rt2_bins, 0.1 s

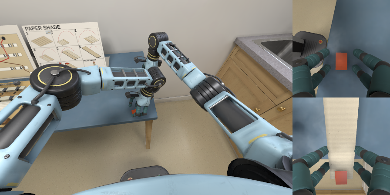R 607 -77 936, 0 23 -97, 100 1 0, 45, tips 19 -30 131, 19 31 131, -19 31 131, -19 -31 131. L 427 7 892, -8 44 -89, 98 19 0, 44, tips 19 30 131, 19 -30 131, -19 -30 131, -19 30 131. Base. Camera 128 -11 1406, 58 -8 -81, -13 -99 0

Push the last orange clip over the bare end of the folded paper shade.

0 128 128 128 128 128 128 185 128 128 128 128 128 128 128 128 128 128 128 128 128 128 127 128 128 128 175 128 132 129 128 122 129 128 122 129 128 134 129 128 128 128
